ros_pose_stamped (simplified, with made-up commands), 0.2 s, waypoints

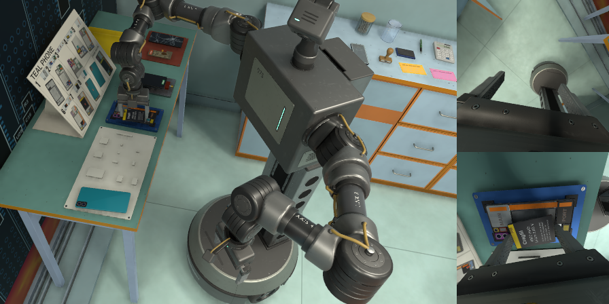R 406 -411 842, 0 0 -100, -90 43 0, 84. L 407 335 1039, 0 0 -100, 0 -100 0, 110. Base. Camera 738 650 2011, -39 -50 -77, -88 46 15
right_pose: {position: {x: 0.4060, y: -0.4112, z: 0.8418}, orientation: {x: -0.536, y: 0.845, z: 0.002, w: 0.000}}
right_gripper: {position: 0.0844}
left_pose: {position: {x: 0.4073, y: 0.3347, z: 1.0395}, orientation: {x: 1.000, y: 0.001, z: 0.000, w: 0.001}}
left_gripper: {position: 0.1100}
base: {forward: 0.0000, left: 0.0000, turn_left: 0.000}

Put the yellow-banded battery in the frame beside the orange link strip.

right_pose: {position: {x: 0.3965, y: -0.4196, z: 0.8393}, orientation: {x: -0.474, y: 0.881, z: -0.001, w: -0.003}}
right_gripper: {position: 0.0794}
left_pose: {position: {x: 0.4077, y: 0.3348, z: 1.0393}, orientation: {x: 1.000, y: 0.001, z: 0.000, w: 0.001}}
